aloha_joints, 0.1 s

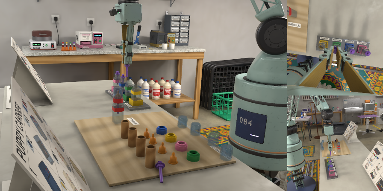R joints 59 25 122 2 33 -44, 344 -517 207, 2 1 -100, -31 -95 -2, 11. Torso joints 154. Base. Camera 1223 564 418, -65 -71 -26, -74 67 3
[1.038, 0.428, 2.135, 0.041, 0.580, -0.762, 0.06, 0.154, 0.000, 0.000, 0.000]

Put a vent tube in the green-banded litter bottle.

[1.038, 0.430, 2.133, 0.008, 0.573, -0.744, 0.04, 0.154, 0.000, 0.000, 0.000]
